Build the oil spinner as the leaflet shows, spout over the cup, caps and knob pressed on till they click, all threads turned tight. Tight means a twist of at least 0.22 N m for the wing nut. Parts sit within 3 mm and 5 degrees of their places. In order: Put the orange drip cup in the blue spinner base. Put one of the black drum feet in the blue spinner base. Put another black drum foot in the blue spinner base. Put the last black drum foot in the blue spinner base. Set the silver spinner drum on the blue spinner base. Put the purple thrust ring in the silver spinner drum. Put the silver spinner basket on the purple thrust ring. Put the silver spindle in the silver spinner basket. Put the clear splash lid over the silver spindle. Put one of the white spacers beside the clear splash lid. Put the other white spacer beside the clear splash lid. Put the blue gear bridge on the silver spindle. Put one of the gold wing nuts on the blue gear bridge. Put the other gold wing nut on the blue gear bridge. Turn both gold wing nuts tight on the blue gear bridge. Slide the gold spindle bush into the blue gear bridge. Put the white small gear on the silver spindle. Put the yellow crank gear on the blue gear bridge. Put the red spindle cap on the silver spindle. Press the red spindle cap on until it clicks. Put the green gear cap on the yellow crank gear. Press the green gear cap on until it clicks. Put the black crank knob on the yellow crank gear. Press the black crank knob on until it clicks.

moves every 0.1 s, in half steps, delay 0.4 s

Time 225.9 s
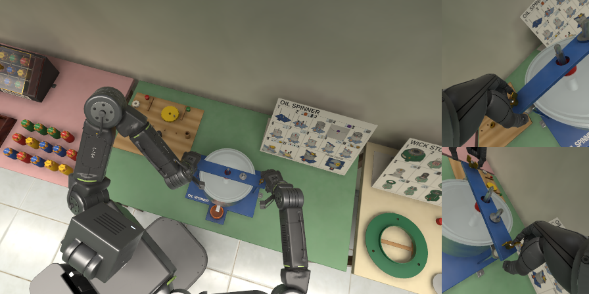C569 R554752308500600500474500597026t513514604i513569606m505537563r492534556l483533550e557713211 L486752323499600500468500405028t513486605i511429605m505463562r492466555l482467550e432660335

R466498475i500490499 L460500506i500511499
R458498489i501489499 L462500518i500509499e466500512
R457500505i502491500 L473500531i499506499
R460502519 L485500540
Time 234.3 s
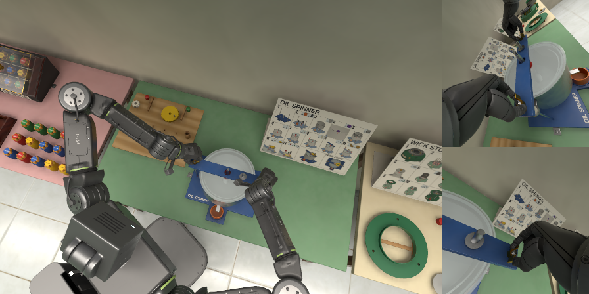C569 R549753312500600500559500581001t502530602i516549604m505538553r491535547l482535543e554693220 L484753330499600500401499483003t519471604i513448605m505462553r492464547l482465543e396688356

hold
Rt516511498i500489496
hold
Rt514508499i499492497m500500499 L500498496501502502500
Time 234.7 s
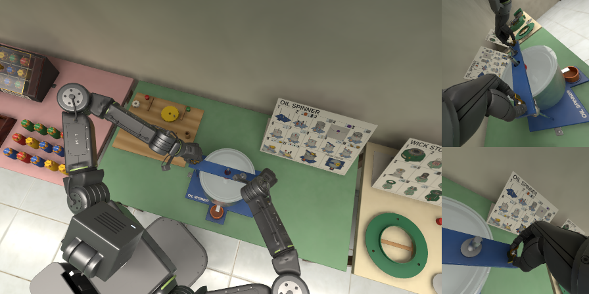C569 R550753312500600501565500576001t502529602i516549605m505538553r492536547l482535542e554693220 L484753330499600499400499492003t519471604i513448605m505462553r492464547l482465543e395689357

Rt514505500i499494498 L500498496501520502500
Rt513504501i499496499m500500501r500500501l500499501 L500500496501542502500e489522506
Rt512503501i498497500m500499503r500499502l500499502 L500498496500560500500
Rt512502501i499498500m500499504r500499503l501499503 L499500494499570498500t490488495i502515495
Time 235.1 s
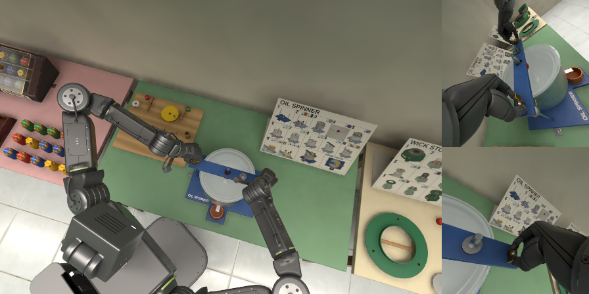C569 R550753312499600501562500578002t503529603i515549605m505538553r492536547l482535542e554693220 L485753330499600499401499488004t518471604i513448605m505462553r492464547l482465543e395689357

Rt511501501i498499500m500499504r500499503l501499503 L499498494499574498500
R501500493i498500500m500500503r500499503 L499500494501574497500
Rt511501501m500500503r500500503l500499502 L499500494502576499500
Ri498501500r500500502l500500502 L498500492500574500500
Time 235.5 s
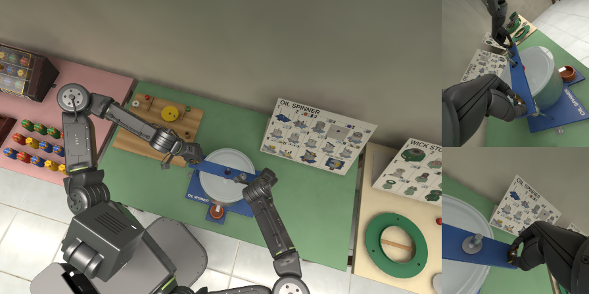C569 R549752312499600501562500579002t502528603i515549605m505537554r492535548l482534544e554693220 L485753330498600500400498508003t519471604i513447605m505462553r492464547l482465543e393692357

R500498496500500500500m500500502r500500502l500500502 L500498496500496500500
hold
Rt511501501
Rm500500501 Lt488490496
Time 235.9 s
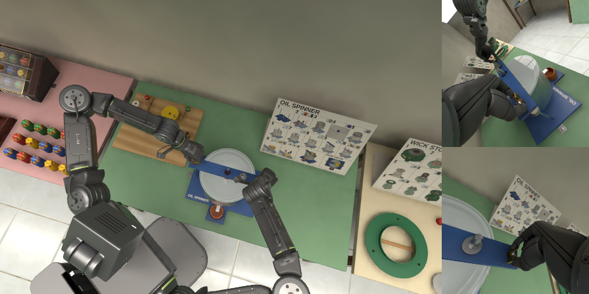C569 R550752312499600501562500579002t502527603i515549605m505537559r492534552l482533547e554693220 L485753331500600500411500545002t521470603i513447605m505462553r492464547l482465543e394696358

hold
R501500497500500500500
hold
hold
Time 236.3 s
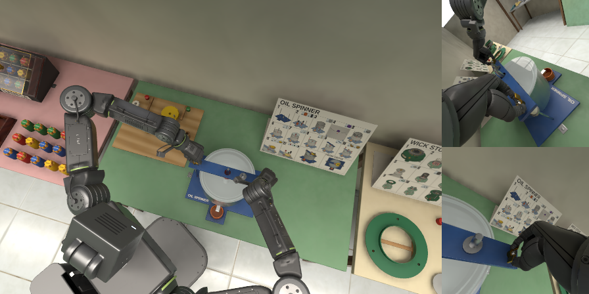C569 R549752312499600501561500579002t502528603i515549605m505537560r492534553l482533548e554693220 L485753330500600500408500539003t518470603i513447605m505462553r492464547l482465543e393695358

hold
R500498496500500500500i499500500r500500501 L498498496500498500500t493490497i503515495
R500498496499482498500t505500501 L499498498500480500500t495495498i501507498
R500498496499462498500t499500500i500501500r500500499 L499498498500460500500t499500500i500499500
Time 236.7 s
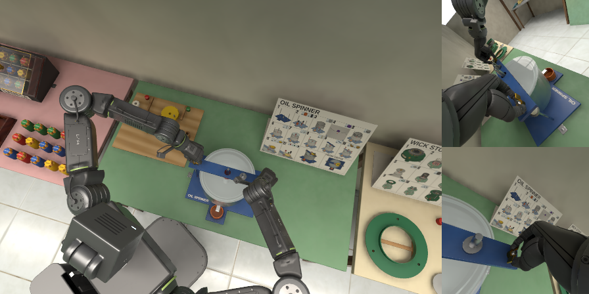C569 R549752312499600501560500580003t502527603i515549605m505537561r492534553l482533548e554694220 L485753330500600500408500538003t518471603i513448605m505462553r492464547l482465543e393695358

R500498496499444498500t500499500r500500499 L499498498502442499500t500501500
R500496496502440499500t499498500i500502500 L501494497502438499500t500502500i500498500
R499480498502452499500t500497500i500502500 L501476497502452499500t500502500i500498500
R501460497t500496500i500503500e498488488 L501454497t500503500i500497500e498472492
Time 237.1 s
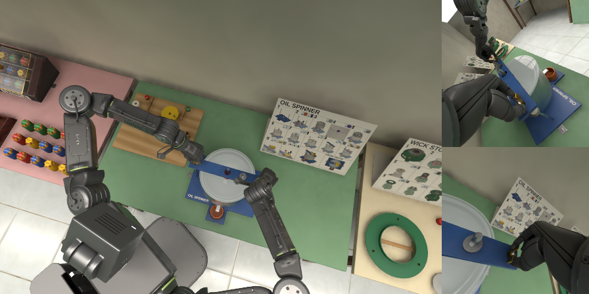C569 R549752312499600501554500584004t503527603i514550605m505537561r492534554l482533548e554694219 L485753330499600500405499530004t518471604i513447605m505462553r492464547l482465543e393694358

R499440494504488498500t504495501i499507500m500500501r500500501l500500501e495476487 L497440499499488498500t498511500i500491500m500501504r500500501l500501501e489472488
R499430487506496499500t507496501r500500502e495474478 L489442504497496499500t497516501i500486500m500500505r500502505l500502504
R504438466508498498500t508497501m500500501 L475470516496498500500t496514500m500500505r500501504l500501503
R512452439511500499500t506499500m500500501l500500501 L459502534496498500500t497509500m500500505r500502504l500500504
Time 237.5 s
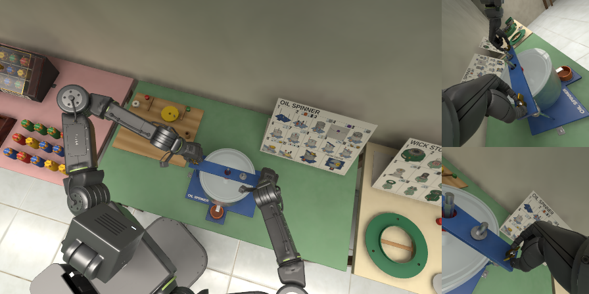C569 R550750312499600501530499596008t502524603i514552605m505537561r492534553l482533548e555695215 L485750330499600500400499503008t518474604i513444605m505462553r492464547l482465543e393691357

R521462409514500497500i499500500 L438538554494498501500t498504500m500500504r500502503l501500504
R525466388516500496500t502500500i499500500 L421560568493498499500m500501504
R527466374518500495500 L410572577493496499500t499501500m500500502r500500502l501501502
R528466368518500495500 L403578581493496499500l500500501
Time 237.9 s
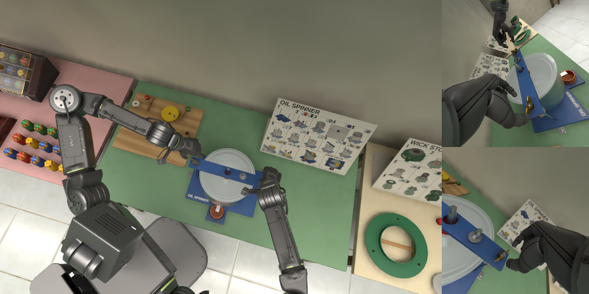C569 R551741308501600505528495596015t510520604i514558606m505537562r492534555l482533549e554692208 L482744333500600499400500501029t514489604i513431605m505463558r492466551l481467546e388690355

R529466366518498495500 L401580582493496499500l500500501
R532468366518498495500 L402582583492496502500r500499501
R532468366515498494500 L402582583492496502500
R530468367515500494500 L402580583492496502500
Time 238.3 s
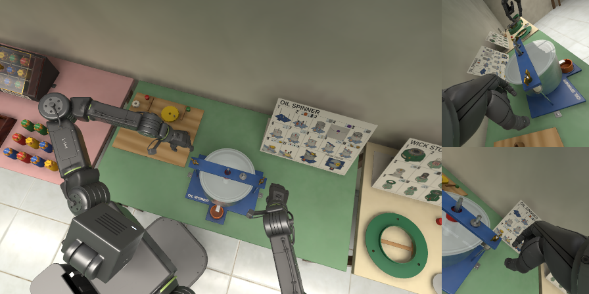C569 R555735290503599515527485595015t512520604i513559606m505537562r492534555l482533550e552698186 L469754344501600494400500499031t513491604i513431605m505463562r492467554l482467549e372703352

R529468370516500496500 L402580583494496501500r500500501
R528470375516500496500 L402580583494496501500
R523476396514500497500e432560430 L402580583493498499500
R518482420510500497500e450550454 L403580585493498499500e492506493
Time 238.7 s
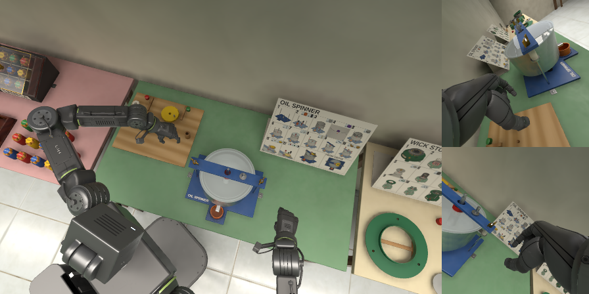C569 R560730269507597524526475593015t512520604i513559606m505537562r492534555l482533550e543708164 L454767358501599489400500497032t513491604i513431605m505463562r492466555l482467550e360713345

R510488451 L403580585493496499500
L406580583494496501500
L417576573494496501500
L431570558
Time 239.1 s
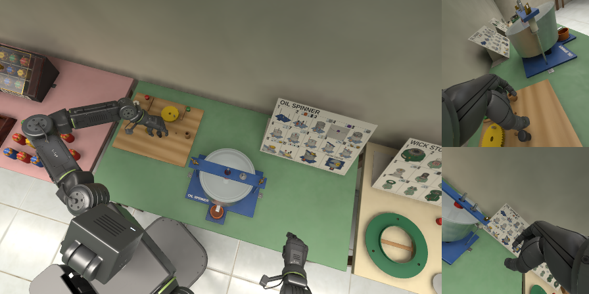C569 R564726252509594532526467591015t512520604i513559606m505537562r492534555l482533550e531718151 L439780371501599484400501495032t513491604i513431605m505463562r492466556l482467550e355717341

L457566537496498502500
L477558520498498501500e529508520
L490542508e521508514
Le510508506
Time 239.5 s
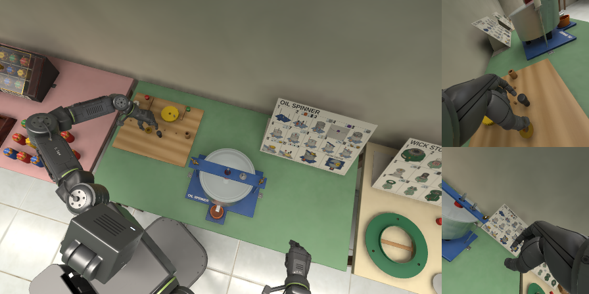C569 R564725250509594533525466591015t512520604i513559606m505537562r492534555l482533550e529720150 L426793384502598480400500493032t513491604i513430605m505463562r492466556l482467550e358716344

L499508498
hold
hold
hold
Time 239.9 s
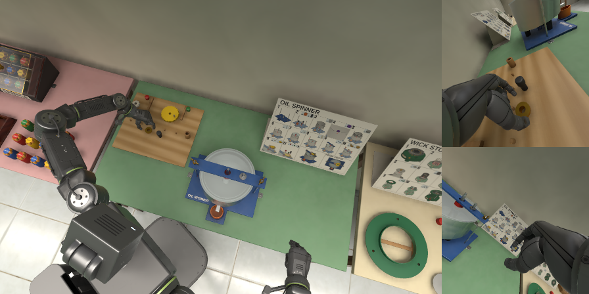C569 R564725250509594533525466591015t512520604i513559606m505537562r492534555l482533550e530720150 L423800386502598479400500492032t513491604i513430605m505463562r492466556l482467550e362717347

L500512500t500495500i500505500
L498522501
L498528501t500495500i500505500
L497524499t500496500i500505500
Lt500496500i500504500e504510500
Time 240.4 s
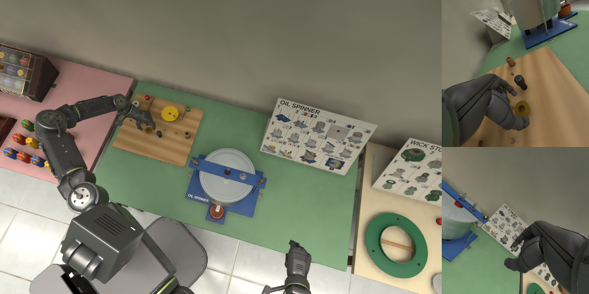C569 R564725249509594533525466591015t512520604i513559606m505537562r492534555l482533550e530720150 L423801386502598480400500492032t513491604i513431605m505463562r492466556l482467550e362717347

Lt500496500i500504500
Lt500496500i500504500
Lt500496500i500499500
Lt499500500i500501500
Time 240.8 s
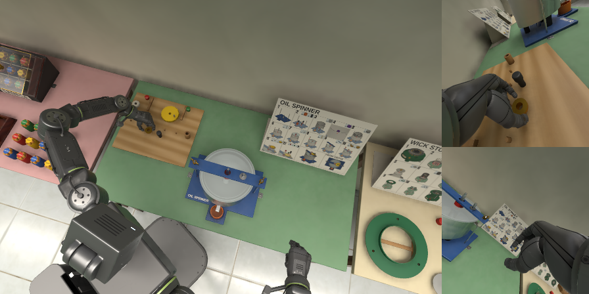C569 R564725250509594533525466591015t512520604i513559606m505537562r492534555l482533550e530720150 L422805387501598479400500492023t513485604i513437605m505463562r492466556l482467550e364718348

L500500500t500495499i501507499m500500499r500500499l500500499
Lt500489498i501513498m500500497r500500497l500500498
Lt501486497i502515497l501500498
L499488498t501486497m500500497l501500498
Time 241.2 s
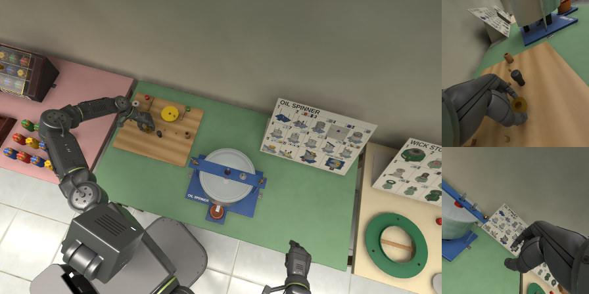C569 R564725249509594533525466591015t512520604i513559606m505537562r492534555l482533550e530720150 L422805386501598480400500492019t513482604i513438605m505463562r492466556l482467550e364719348

L499468498t502484496i502515496m500500497r500500498l501500498
L501438497502496499500r500500498
L506408494502492499500m500500497r500500498l500500498
L520396482500488500500
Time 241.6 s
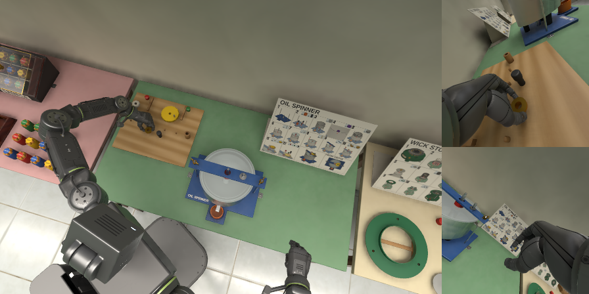C569 R564725250509594533525466591015t512520604i513559606m505537562r492534555l482533550e530720150 L422805387501598480400500492017t513482604i513441605m505463559r492466553l482467548e364719348

L545402466500486500500i501515496m500500498r500500498l500500498
L570416448500486500500m500500498r500500498
L591426437500486500500
L600430429499486498500m500499498r500499498l500499498
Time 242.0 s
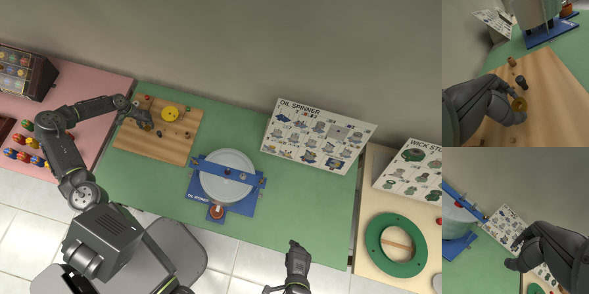C569 R564725250509594533525466591015t512520604i513559606m505537562r492534555l482533550e530720150 L423796386502598480401500490017t513481604i513441605m505463556r492467551l483467546e358717344

L606432426499484498500
L606432423499484498500
L606434423499484498500
L608434423499484498500r499499499l500499500
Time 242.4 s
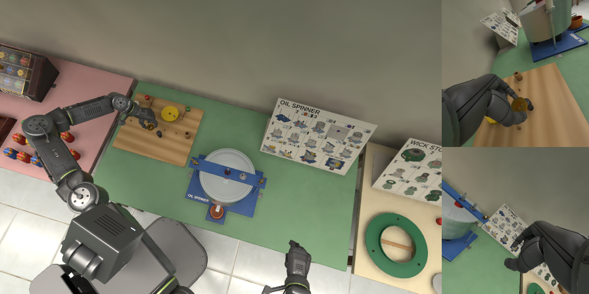C569 R564725250509594533525466591015t512520604i513559606m505537562r492534555l482533550e530720151 L432784380503598480401500483017t513481604i512441605m505463554r492467549l482467545e355717341

L606434423501484497500
L606434423501484497500
L606434423499484498500e577476549
L606434423498484496500e589468549
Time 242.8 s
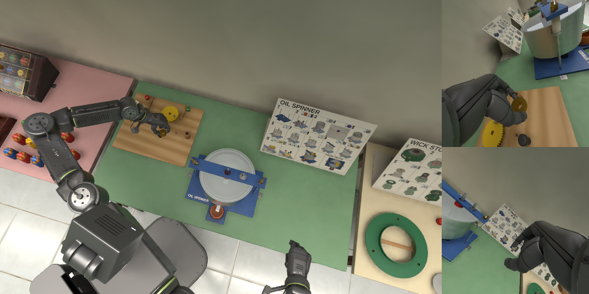C569 R564725249509594533525466591015t512520604i513559606m505537562r492534555l482533550e530720150 L451772367505598480403499474017t513481604i512441605m505462553r492466548l482466543e359715345

L606434423499484498500e603468551
R499500498 L606434423499484498500e610468547
L606434423499484498500e621466541
L606434423499484498500e634458532
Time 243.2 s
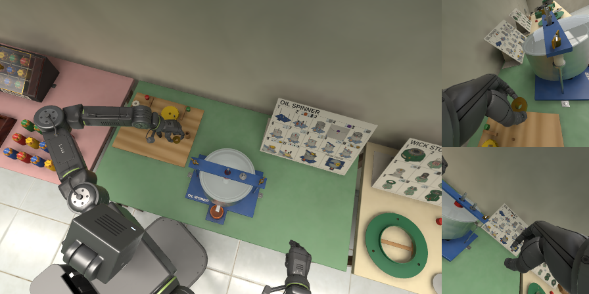C569 R564725249509594533525466591015t512520604i513559606m505537562r492534555l482533550e529720150 L468762355506598481406500466017t513481604i512441605m505462553r491465547l482465543e371712352

L606434423499484498500e640452522
L606432423501484497500e641452512
L606434423501486497500e643450499
L603436425501486497500e637450489
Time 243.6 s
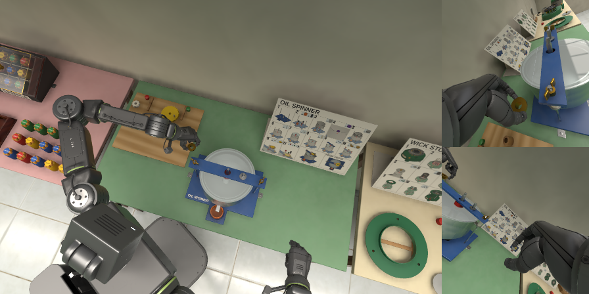C569 R564725249509594533525466591015t512520604i513559606m505537562r492534555l482533550e529720150 L485752343508598481409499458017t513481604i512441605m505462553r491465547l482465543e389706359

L597440431499486498500e629450477
L581454440499488498500
L559474454499490498500
L536502471499492498500
